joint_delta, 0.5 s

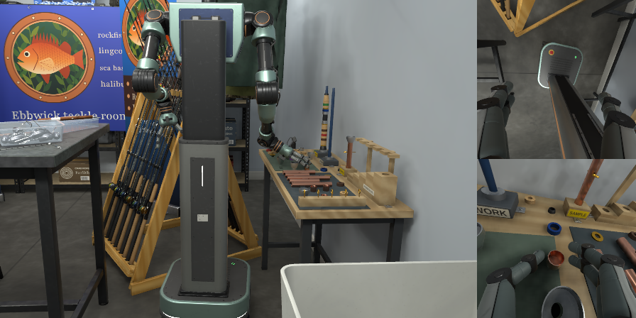R joints -31 5 79 123 74 21, 115 -472 28, -12 -85 -51, -96 -3 28, 36, tips 0 -27 145, 12 26 147, -12 26 147. L joints -46 0 126 12 -86 97, 145 191 115, -10 -20 -97, 15 -97 19, 126, tips 0 75 145, 12 -74 147, -12 -74 147. Torso joints 905. Base. Camera -1852 -230 496, 97 4 -22, 5 -100 1

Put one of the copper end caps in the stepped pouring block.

R501500498501498501490t500504500i500495500m500495500 B500500500
